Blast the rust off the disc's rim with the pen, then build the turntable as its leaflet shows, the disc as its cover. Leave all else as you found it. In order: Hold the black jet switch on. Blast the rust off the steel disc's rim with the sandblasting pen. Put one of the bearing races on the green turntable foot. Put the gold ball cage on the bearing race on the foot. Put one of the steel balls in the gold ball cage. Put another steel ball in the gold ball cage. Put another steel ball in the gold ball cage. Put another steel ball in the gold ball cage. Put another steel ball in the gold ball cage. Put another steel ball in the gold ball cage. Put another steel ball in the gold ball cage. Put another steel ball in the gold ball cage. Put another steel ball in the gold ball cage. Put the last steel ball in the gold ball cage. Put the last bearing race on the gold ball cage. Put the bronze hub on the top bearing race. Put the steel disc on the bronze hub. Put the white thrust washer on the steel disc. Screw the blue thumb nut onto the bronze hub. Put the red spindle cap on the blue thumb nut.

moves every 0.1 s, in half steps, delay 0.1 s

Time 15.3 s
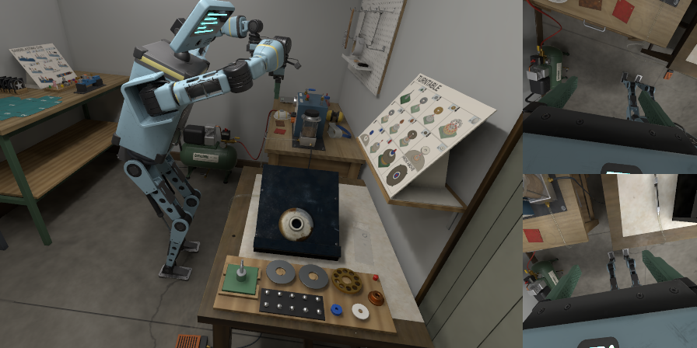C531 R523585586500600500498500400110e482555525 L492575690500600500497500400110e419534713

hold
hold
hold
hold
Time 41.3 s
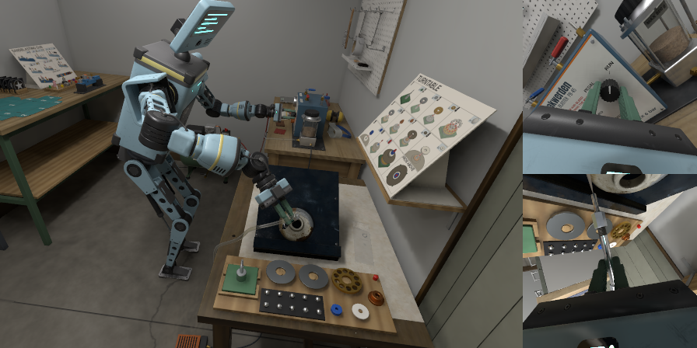C531 R537643424561564452576472559012e431581441 L563638679600500492496587450032e432644696

R511510485
R513510487
R514508488
R516506488
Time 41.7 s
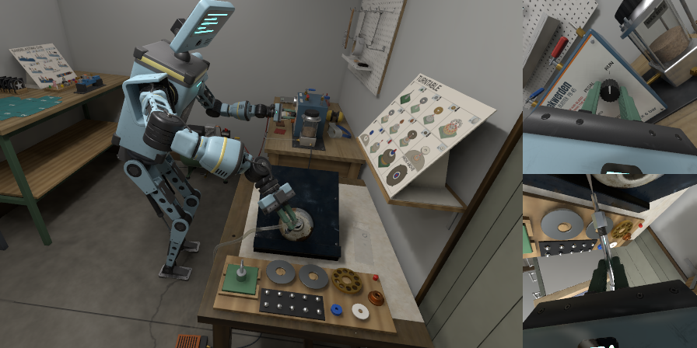C531 R540645421561564452576472559012e434581442 L563638679600500492496587450032e432644696

R516506488
R516506490
R517506492
R519504491
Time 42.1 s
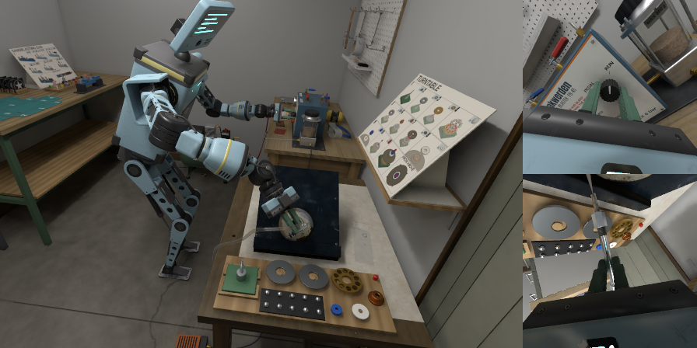C531 R543646418561564452576472559012e438582444 L563638679600500492496587450032e432644696

R519504493
R517504494
R519502495
R519500495
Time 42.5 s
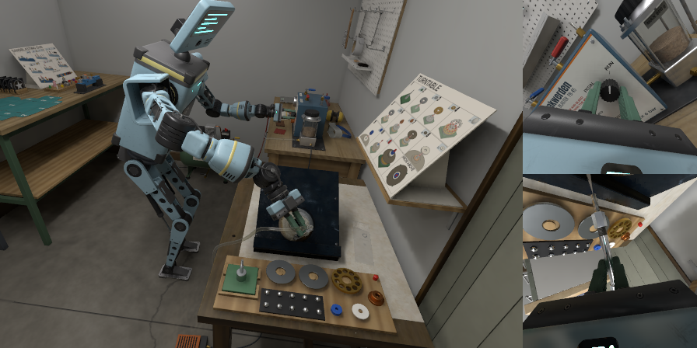C531 R547647417561564452576472559012e442582446 L563638679600500492496586450032e432644696

R520500499
R520500497
R520500499
R520498499
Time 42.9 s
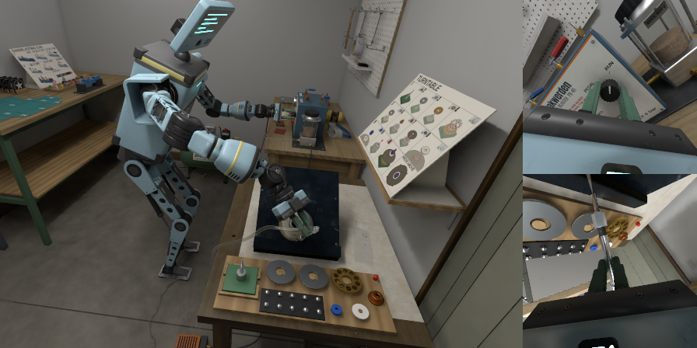C531 R552647416561564452576472559012e446583448 L563638679600500492496586450032e432644696

R521498503
R521496503
R522496505
R520494506
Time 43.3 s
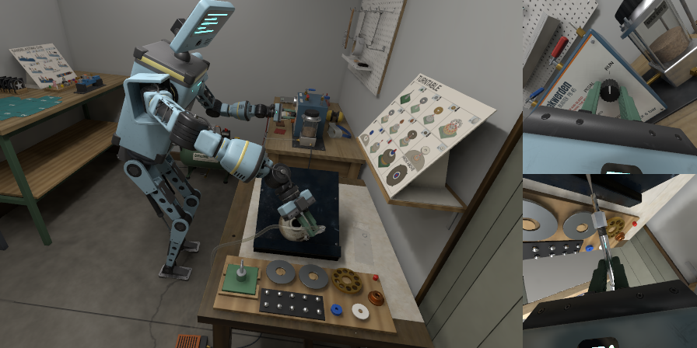C531 R556647417561564452576472559012e451583451 L563638679600500492496586450032e432644696

R520494507
R520492507499500502500
R519492510
R517492510
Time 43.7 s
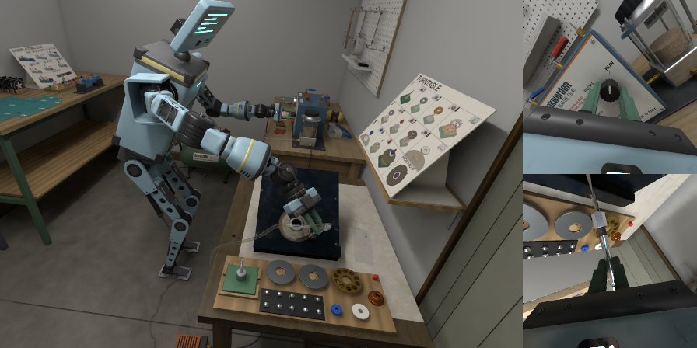C531 R561645419560564452576473559012e455584454 L563638679600500492496586450032e432644696

R515492511
R515490513
R513490513
R513490513
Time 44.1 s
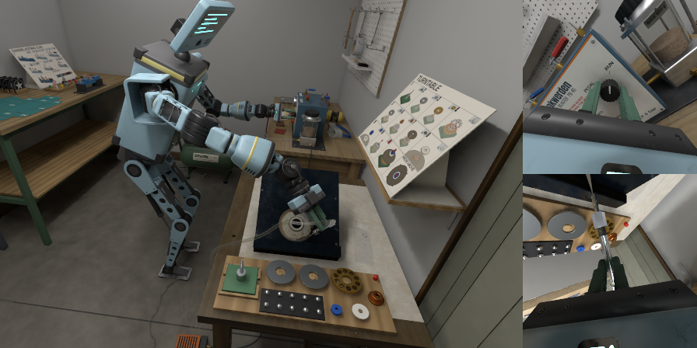C531 R564643421560564452576473559012e458584456 L563638679600500492496586450032e432644696

R512490514
R510488514
R508488517
R507490513
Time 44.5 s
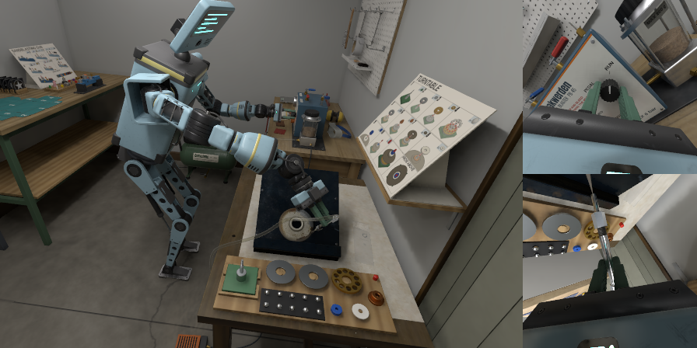C531 R566641424560564452576473559012e460583458 L563638679600500492496586450032e432644696

hold
hold
hold
hold
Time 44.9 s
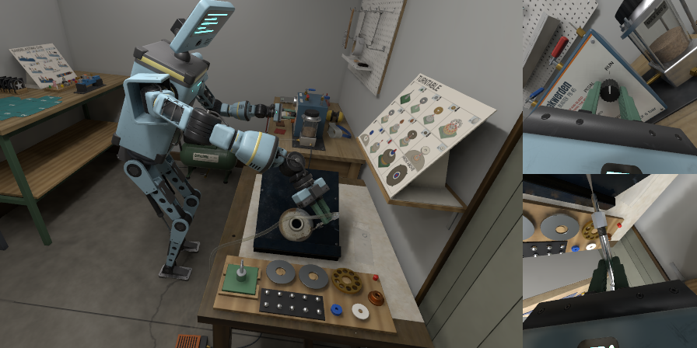C531 R567640425560564452576473559012e460582459 L563638679600500492496586450032e432644696

R502494508
R504490516
R502486518
R501490514
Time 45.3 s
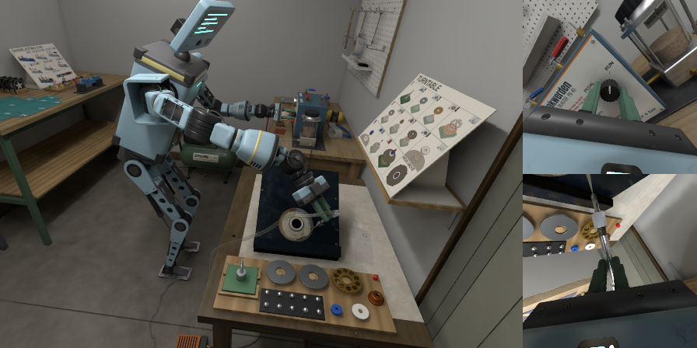C531 R567639427560564452576473559012e460582459 L563638679600500492496586450032e432644696

R500502498
R498514482
R494520475
R490518476
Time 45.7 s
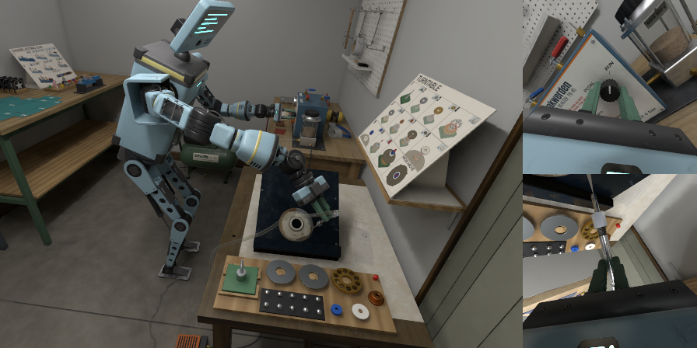C531 R567640426560564452576473559012e460582458 L563638679600499492496586450032e432644696

R486516477
R482518476
R478518476e485500487
R476516479e483494488
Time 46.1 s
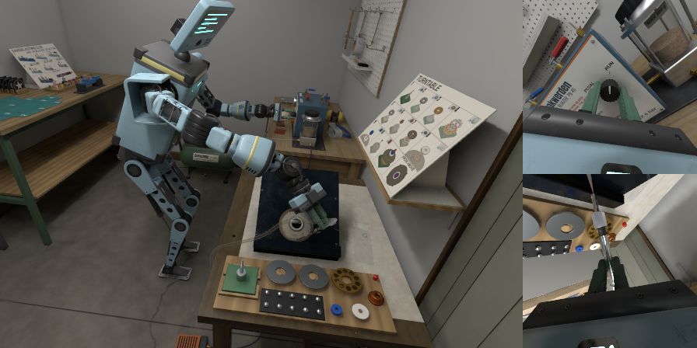C531 R563644421560564452576473559012e458584457 L563638679600499492496586450032e432644696

R475510483e480498484
R476510487e480500484
R475510491
R476508493
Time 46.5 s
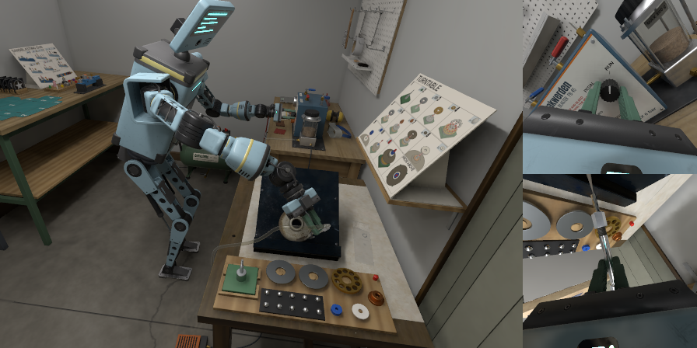C531 R558646418560564452576473559012e454583454 L563638679600499492496586450032e432644696

R472506494
R468504495
R467502498
R467500500
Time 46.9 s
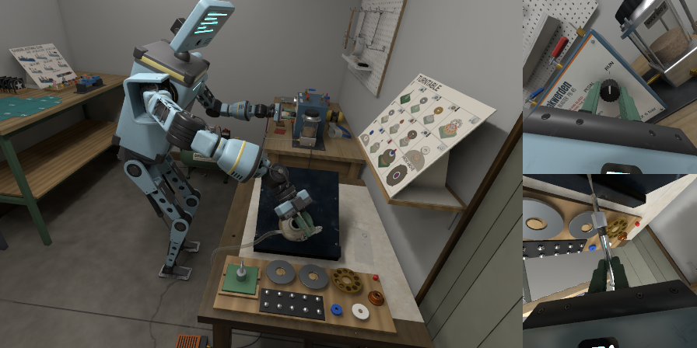C531 R552647417560564452576473559012e449583450 L563638679600499492496586450032e432644696

R466498504
R467496508
R470494511
R472492513
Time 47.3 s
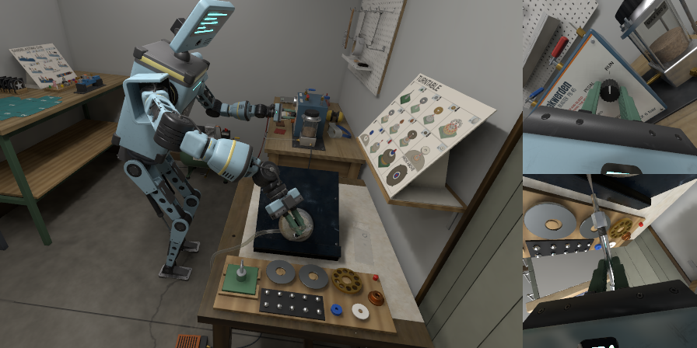C531 R546647417560564452576473559012e441582445 L563638679600499492496586449032e432644696

R475492516
R477490516
R481488517
R485488516
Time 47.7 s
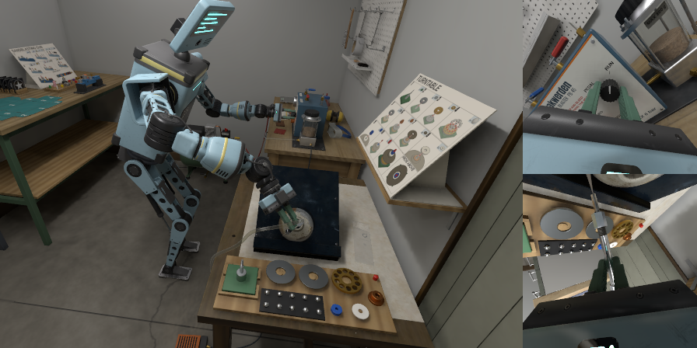C531 R539644421560564452576473559012e435582442 L563638679600499492496586449032e432644696

R488488517
R488490517
R490488519
R492486518
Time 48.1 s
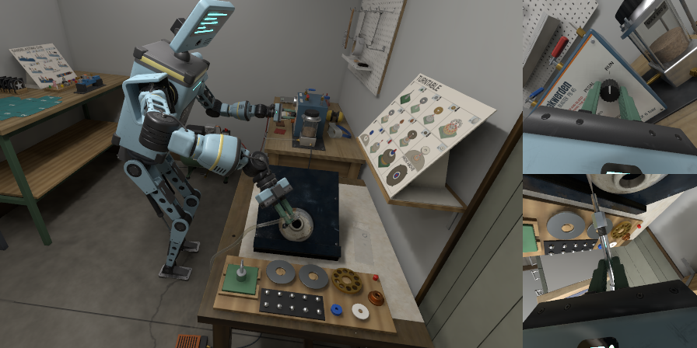C531 R536642425560564452576473559012e431581441 L563638679600499492496586449032e432644696

R496486519
R496486519
R499486521
R501486520
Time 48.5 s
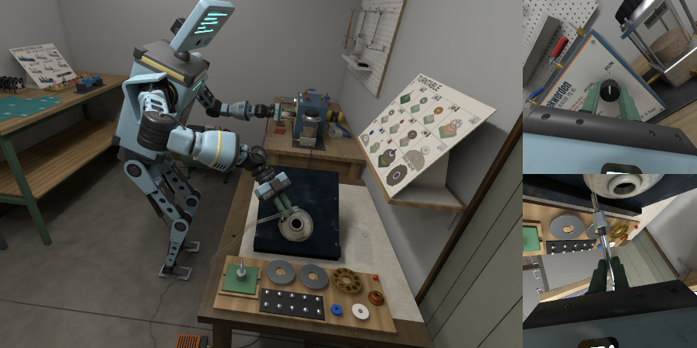C531 R535639429560564452576473559012e430581441 L563638679600499492496586449032e432644696

R505486519
R507486519
R507486521e509486504
R509486520e509488504
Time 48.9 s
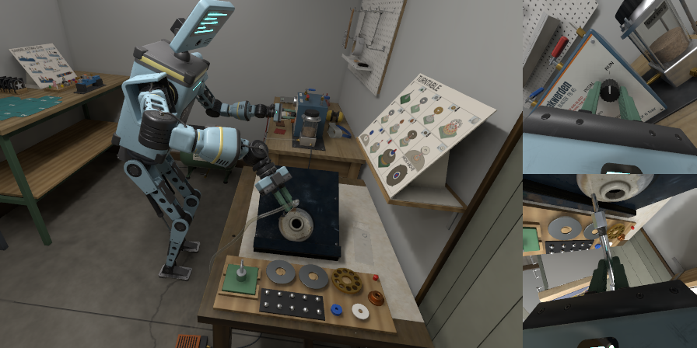C531 R536636433560564452576473559012e431580441 L563638679600499492496586449032e432644696

R512486518e514492505
R512490516500500500500
R516486517
R518486516
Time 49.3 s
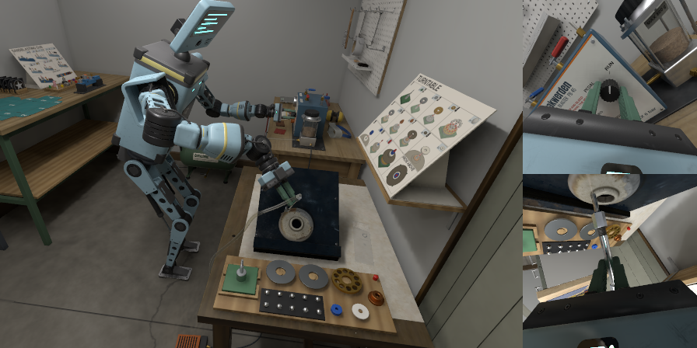C531 R538633437560564452576473559012e433578442 L563638679600500492496586449032e432644696

R520488514
R521490511
R523492511
R523492509
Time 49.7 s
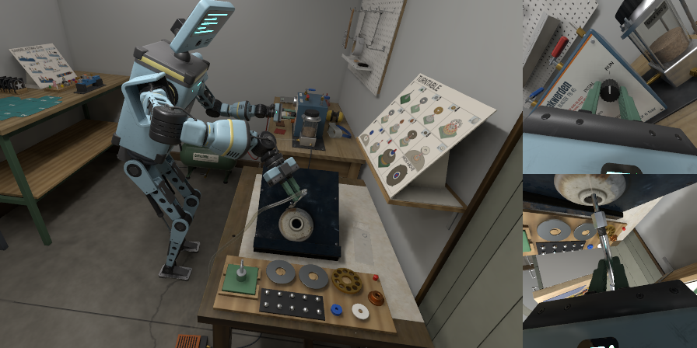C531 R543631440560564452576472559012e438577444 L563638679600500492496586449032e432644696

R523492509
R522494505
R522496505
R523498503
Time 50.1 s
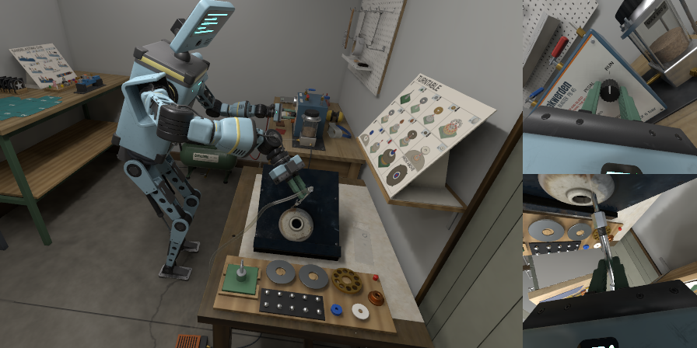C531 R548629442560564452576472559012e442576446 L563638679600500492496586449032e432644696

R527498500
R524500496
R502502493
R477502489
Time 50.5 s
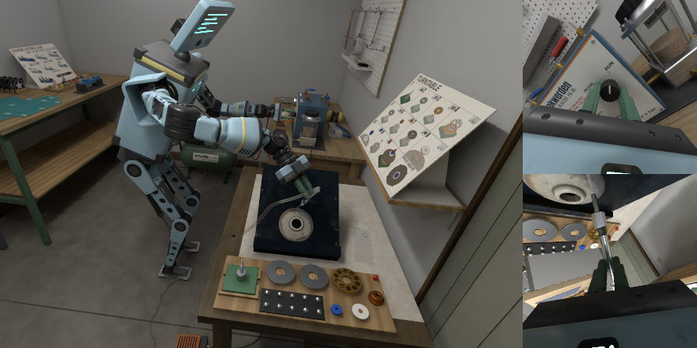C531 R553629442560564452576473559012e447576449 L563638679600500492496586449032e432644696

R469502489
R474504494
R476504495
R476506493
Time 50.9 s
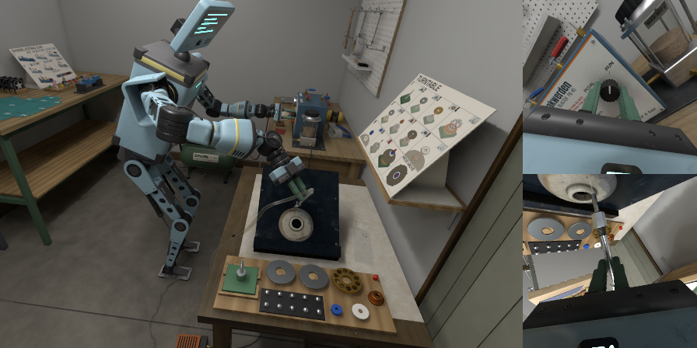C531 R547630440560564452576472559012e442577446 L563638679600500492496586449032e432644696

R473510490
R472514486e477502489
R473516480e472502488
R476518475e475506490
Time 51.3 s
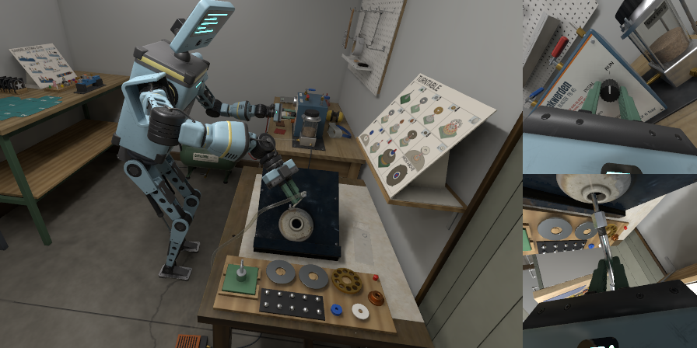C531 R541632437560564452576473559012e436577443 L563638679600499492496586449032e432644696

R478524468e477508491
R483526465
R490528465
R498524467
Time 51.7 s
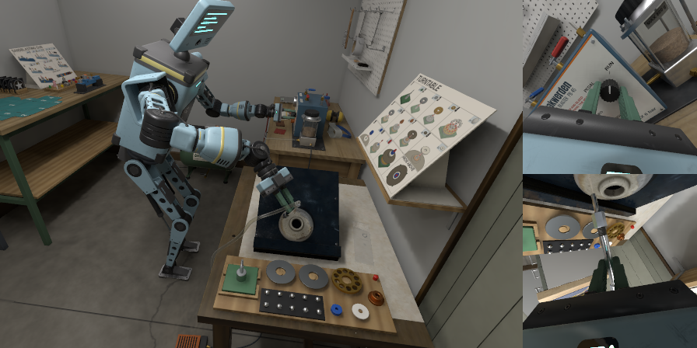C531 R537637431560564452576472559012e432579441 L563638679600499492496586449032e432644696

R505520470
R510518471
R515520470
R520520471
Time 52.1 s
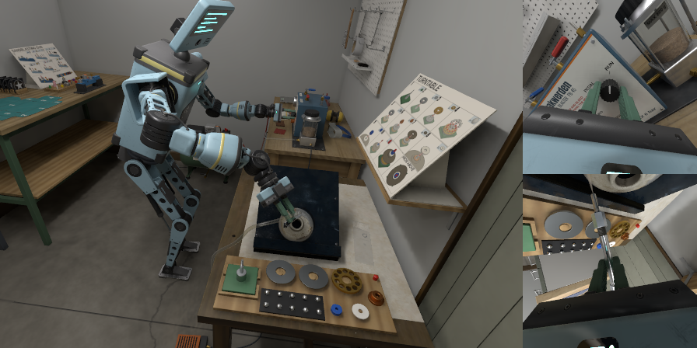C531 R538642424560564452576473559012e432580441 L563638679600499492496586449032e432644696

R514514482
hold
hold
hold
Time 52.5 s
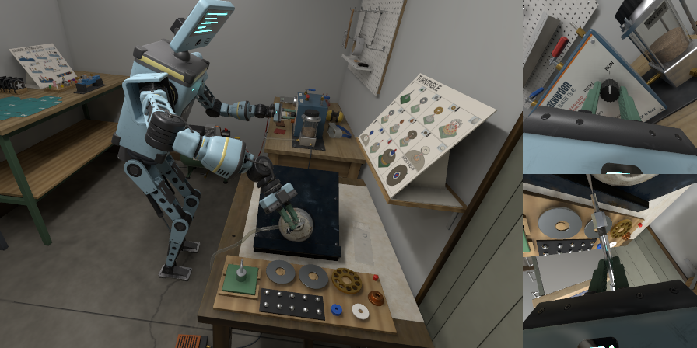C531 R541644421560564452576472559012e435581443 L563638679600499492496586449032e432644696

R522508489
R546514477
R559512480
R559504490
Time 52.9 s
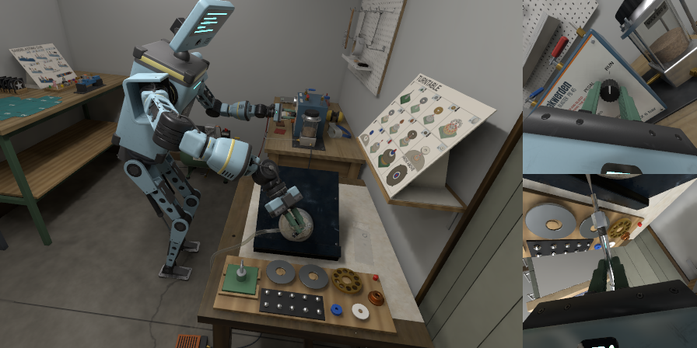C531 R547646418560564452576472559012e440582445 L563638679600500492496586449032e432644696

R552496502
R543488508
R535488510e537494524
R532490513
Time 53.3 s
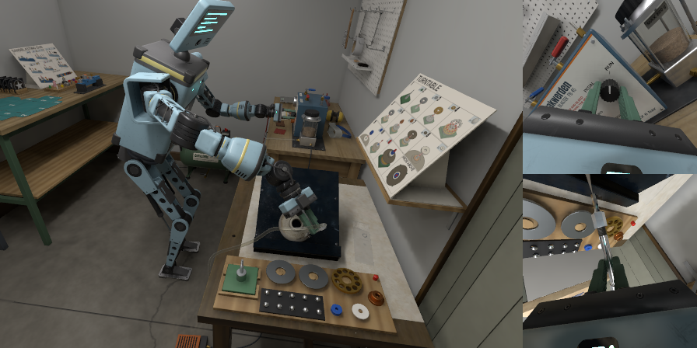C531 R557645418560564452576472559012e451583451 L563638679600500492496586449032e432644696

R534482523
R535474533
R529468544
R518468543
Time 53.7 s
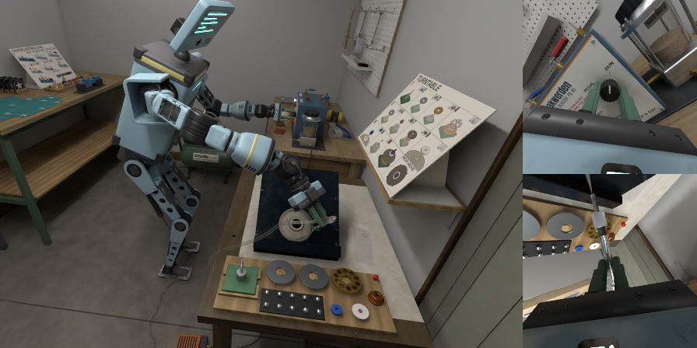C531 R564642423560564452576472559012e457582456 L563638679600500492496586449032e432644696

R504486518
R492506485
R487518472
R490518476
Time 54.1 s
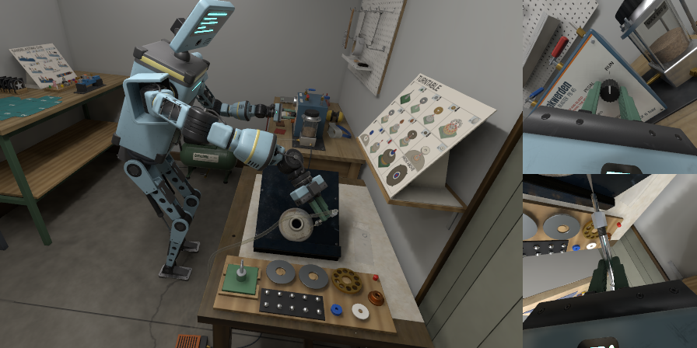C531 R565639426560564452576472559012e458581457 L563638679600499492496586449032e432644696

R489518478
R482518478
R476514479
R472510484
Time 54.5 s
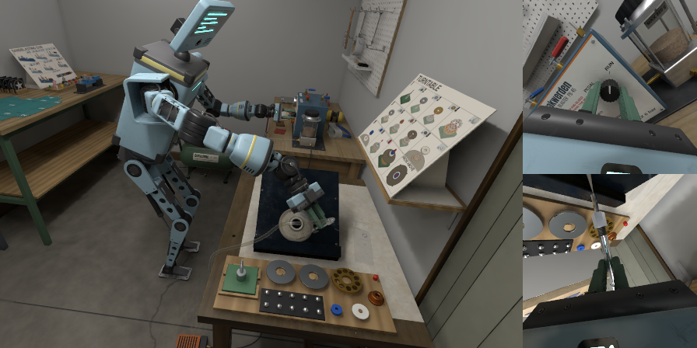C531 R562642421560564452576472559012e456582455 L563638679600499492496586449032e432644696

R473506490
R475508491
R475510491
R475512490
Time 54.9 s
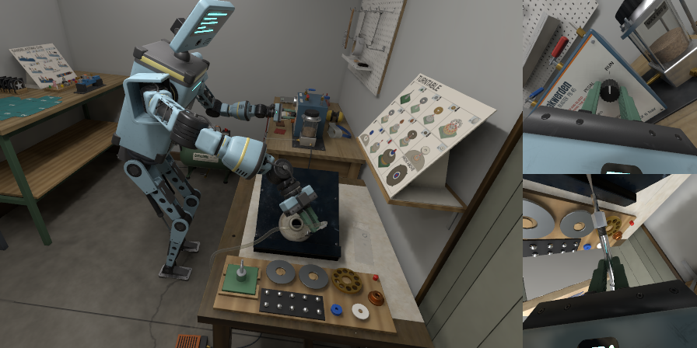C531 R556644418560564452576472559012e451583451 L563638679600499492496586449032e432644696

R470508493
R467504500e467490481
R464498504
R465496508
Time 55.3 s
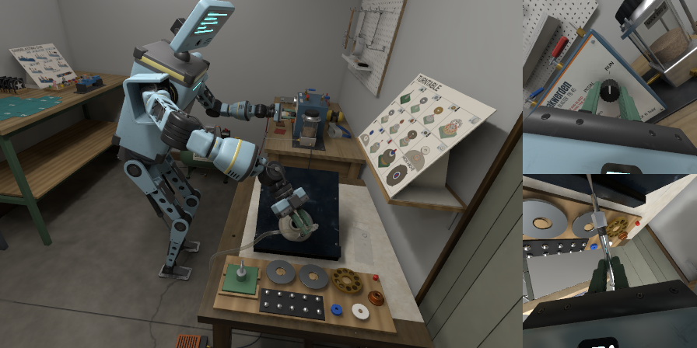C531 R549646417560564452576472559012e445582448 L563638679600499492496586449032e432644696

R467492510
R470492513
R475488516
R481488517
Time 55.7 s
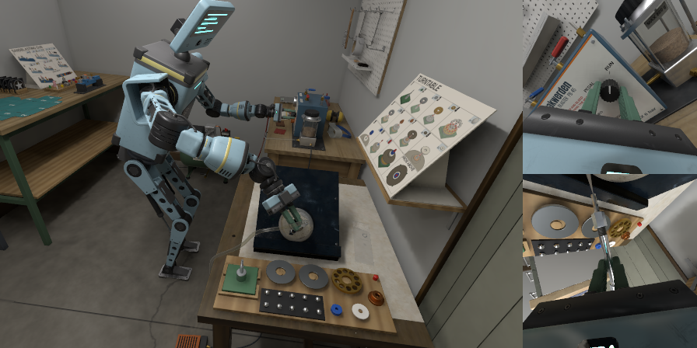C531 R542644420560564452576472559012e438581444 L563638679600499492496586449032e432644696

R486488518
R488488517
R490488517
R492488518
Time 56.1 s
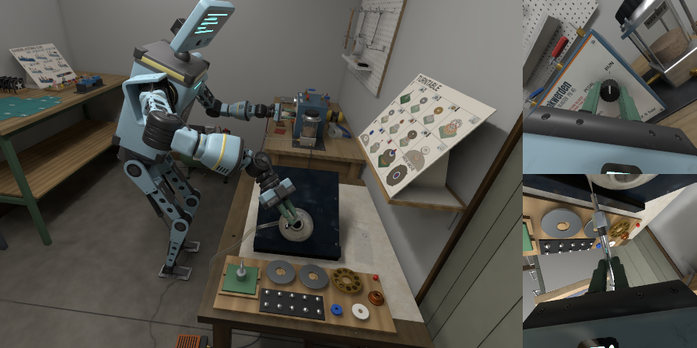C531 R539641424560564452576472559012e434581442 L563638679600499492496586449032e432644696

R494486520
R496486519
R496486519
R499486521
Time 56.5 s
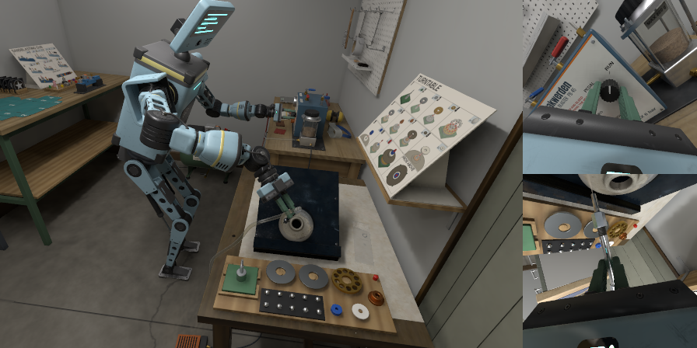C531 R538638428560564452576472559012e432580441 L563638679600499492496586449032e432644696

R500486518
R505488519
R509488519
R510486518
